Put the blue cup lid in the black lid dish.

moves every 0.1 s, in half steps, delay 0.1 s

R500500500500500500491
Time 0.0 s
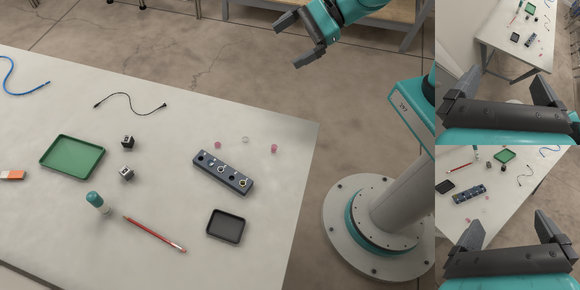C558 R533619392416550479462473589094 L593599264416552518513487598094

R490502486500504498500
R472506466503510496487
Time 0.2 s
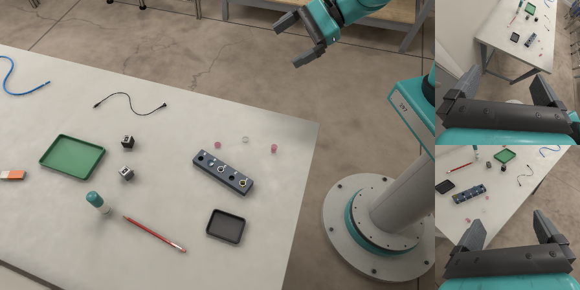C558 R532620391416550480463473589085 L593599264416552518513487598094

R455514445505516493500
R445520433504522489492
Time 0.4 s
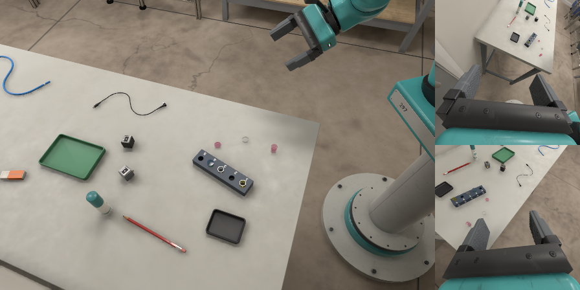C558 R527621385416552486468472591077 L593599264416552518513487598094

R440524426503524484500
R440528424502524480491
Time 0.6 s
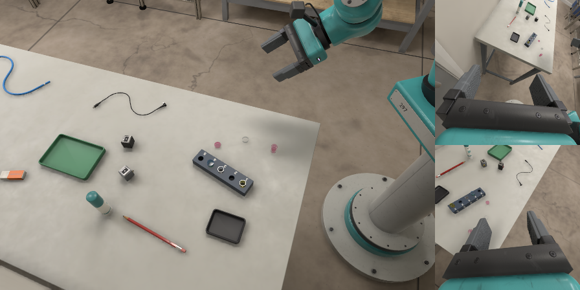C558 R521624377418557495475473593068 L593599264416552518513487598094

R444532427500524476500
R446534429499522473491
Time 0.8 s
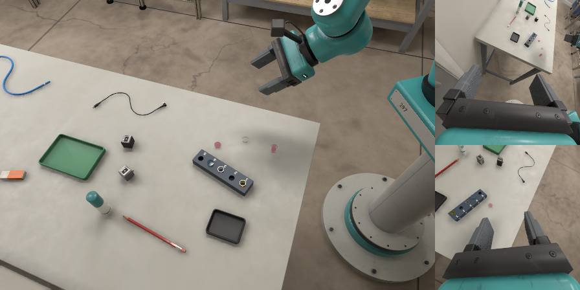C558 R516626371422562501480474594059 L593599264416552518513487598094

R448538430495518473500
R451540432491516472492
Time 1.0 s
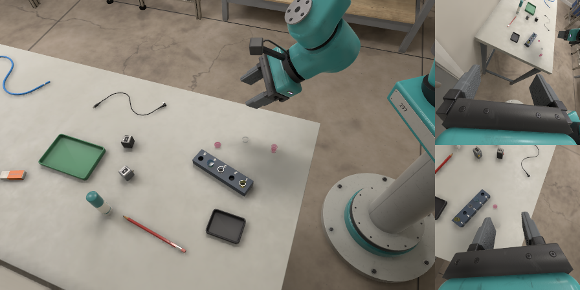C558 R510630364429570506485476596051 L593599264416552518513487598094

R453542435489514470500
R454544437487512469491
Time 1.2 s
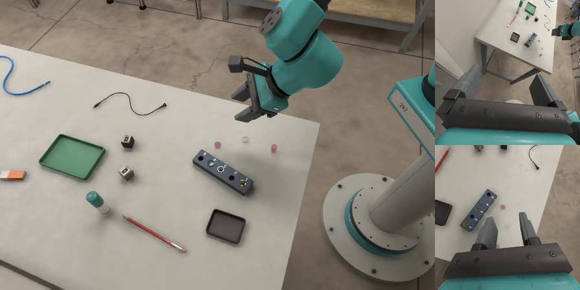C558 R503636355440580508490482598043 L593599264416552518513487598094

R458546442485510469500
R463544445483506471500
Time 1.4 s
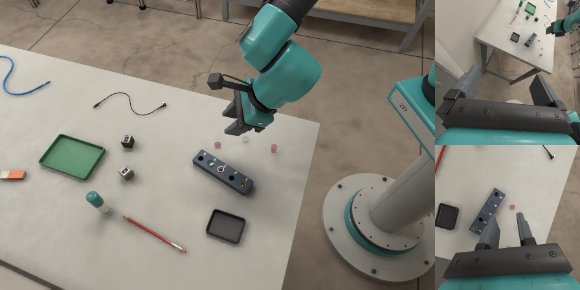C558 R498641348450587506492489599034 L593599264416552518513487598094

R468540454484504477500
R476530465487502483500
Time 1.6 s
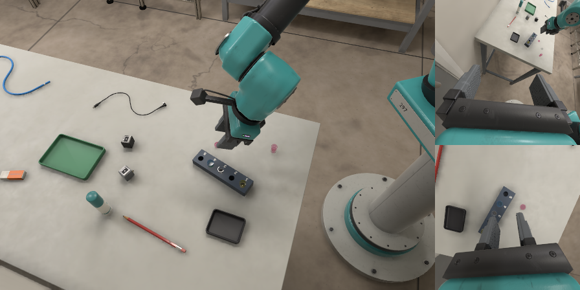C558 R494645342459591501493495600034 L593599264416552518513487598094

R485520479490500488500
R493508493495500495500
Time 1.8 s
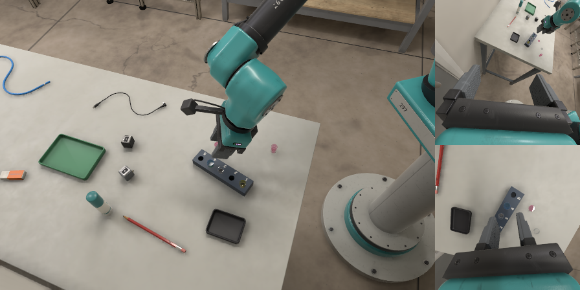C558 R493647340462593499493499600034 L593599264416552518513487598094

hold
hold
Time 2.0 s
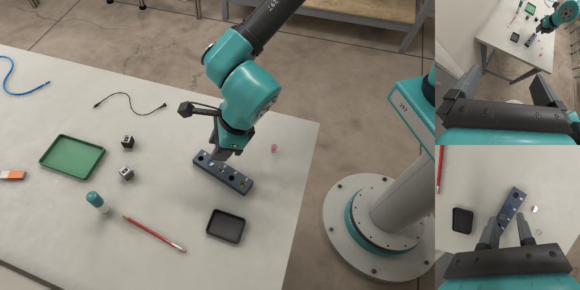C558 R492648340464593497493500600034 L593599264416552518513486598094

R498502502
R486514501
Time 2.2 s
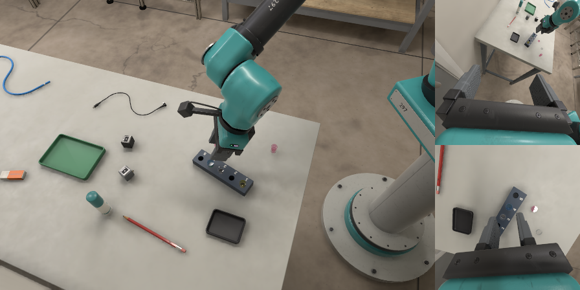C558 R492648340463593497493500600034 L593599264416552518513486598094

R473530501
R467542500
